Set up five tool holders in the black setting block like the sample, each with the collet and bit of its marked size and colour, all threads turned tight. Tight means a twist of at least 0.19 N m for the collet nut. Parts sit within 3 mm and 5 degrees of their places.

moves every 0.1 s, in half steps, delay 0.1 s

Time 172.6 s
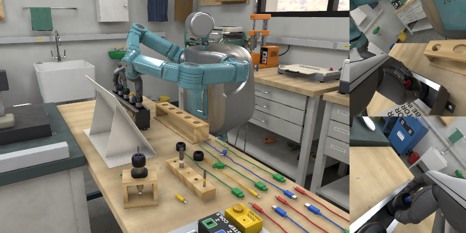C519 R423592636499600501430499571050t515514624i524579625m507579625e444522687 L454592580500600500506500400033t516477624i524430625m506429625e513553520

L500500500500504500500
L500500500500536500500
L498502500500570500500
L498504502500590500500
L500502500498592500500t494475492m500512496e449492587
L504502500498562500500t492475492i500515496m500509497
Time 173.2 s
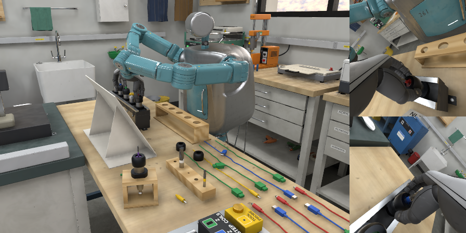C519 R423592637499600501430499571050t515514624i524579625m507579625e444522687 L454592581499600501465501406032t522477624i523428625m506432624e505555530

L504500498498526500500
Lt489475492
hold
R500498500 L500500500500498500500t496481495i499511498m501509497
R500476500 L500502500500480500500t497492498i500504499m501504499
